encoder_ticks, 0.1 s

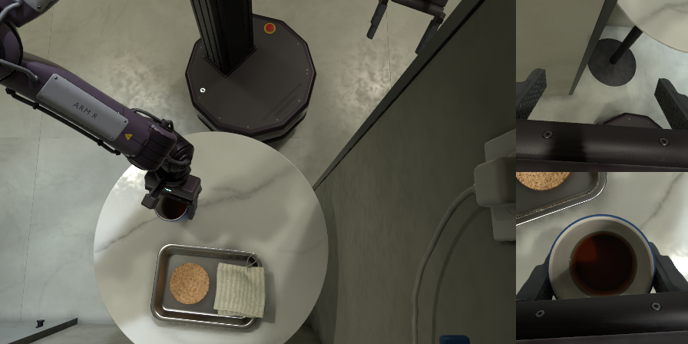R joints -8 85 -44 103 -28 -41 -24, 308 -533 823, 20 -42 -88, -90 -43 0, 79. L joints -1 43 -22 113 -54 -14 -131, 410 79 935, 27 -70 -66, -82 -53 22, 110. Torso joints 838. Camera 523 -452 1773, -14 12 -98, 70 71 -1
1958,3020,1542,3218,1732,1582,1779,79,2037,2540,1803,3334,1434,1890,558,110,838

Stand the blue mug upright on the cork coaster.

2001,2990,1573,3147,1688,1618,1733,64,2036,2541,1803,3335,1434,1891,557,110,839
